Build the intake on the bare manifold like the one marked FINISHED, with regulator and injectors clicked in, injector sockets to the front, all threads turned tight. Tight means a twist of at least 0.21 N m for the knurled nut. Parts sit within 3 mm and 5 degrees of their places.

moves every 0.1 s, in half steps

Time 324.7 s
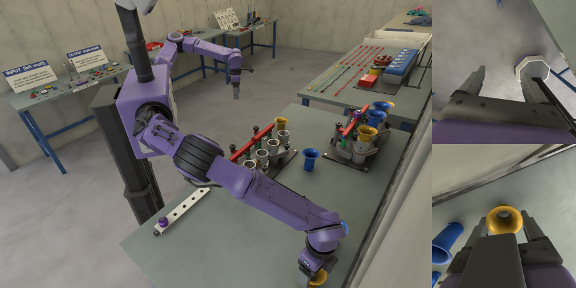C536 R556685336500600499422499437073e487585353 L518657580500600500488500401078e439581600

R504426555500498500500e478452499
R504414593500494500500
R501414624500492500500
R495424643500490500500e493428530
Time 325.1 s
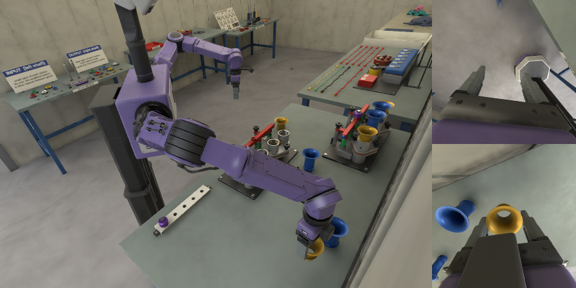C536 R556671352500600499424500435073e484575354 L518657581500600500488500401078e439580600

R490432652502490501500e497432535
R482440654502488501500e500438538
R474444657502488501500e501438544
R463450657502488501500e499440547
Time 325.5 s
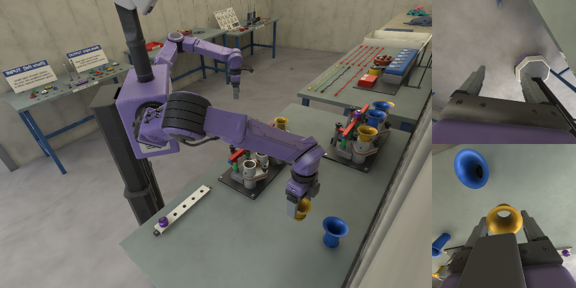C536 R553660379501600499429500430073e483563361 L518657581500600500488500401078e439580600

R452454656502488501500e498442549
R442458653502488501500e495444552
R434464651502488501500e494446553
R424468648502488501500e493450555
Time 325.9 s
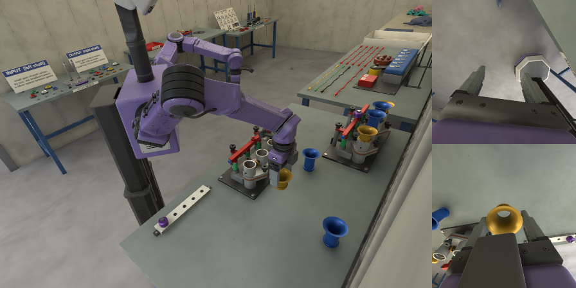C536 R544653405501600499434500425073e482553370 L518657581500600500488500401078e439581600

R415474645502488501500e492454557
R405484637501488503500e493456560
R404494627502490501500e494462561
R418510601502492501500e503474554
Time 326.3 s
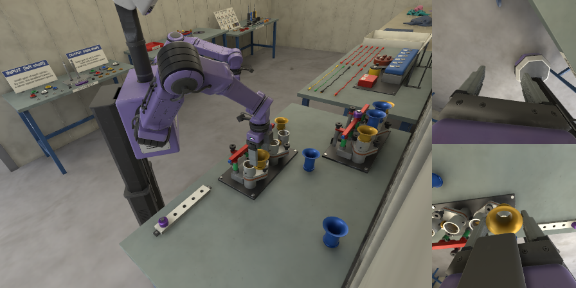C536 R530650426501600499438499421073e481545381 L518657581500600500488500401078e439581600

R436522572502494501500e510486544
R463522539
R483512518
hold
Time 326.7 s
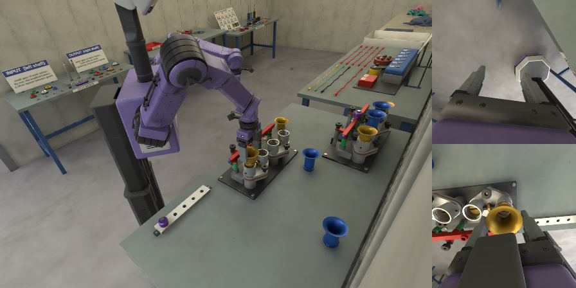C536 R522653435500600499440500420073e482543387 L518657581500600500488500401078e439581600

hold
hold
hold
hold
hold
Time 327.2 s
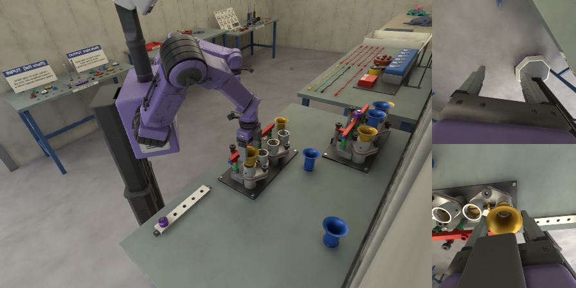C536 R522653436500600500441500420073e482543387 L518657581500600500488500401078e439581600

R500500500
R499500502
hold
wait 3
R499502497
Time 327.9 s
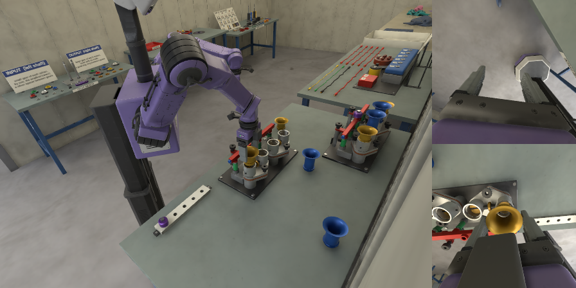C536 R522653436500600500441500420073e482543387 L518657581500600500488500401078e439581600

R500504496
R500508496
R499510497
R498514499
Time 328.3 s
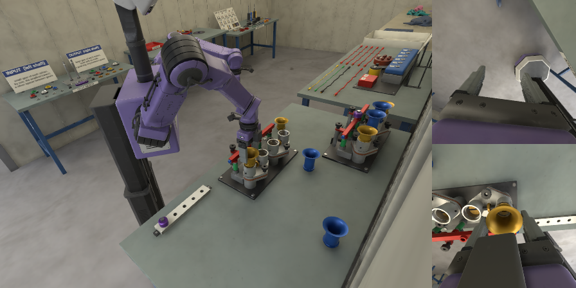C536 R522654435500600500441500420073e483543387 L518657581500600500488500401078e439581600

R498514499
R500514500
R501514498
R501510498
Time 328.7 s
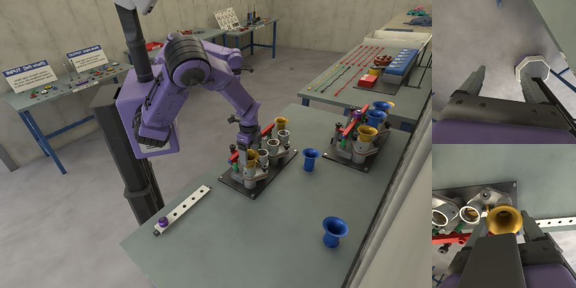C536 R522657435500600500441500420073e484544388 L518657581500600500488500401078e439581600

hold
hold
hold
R501500498
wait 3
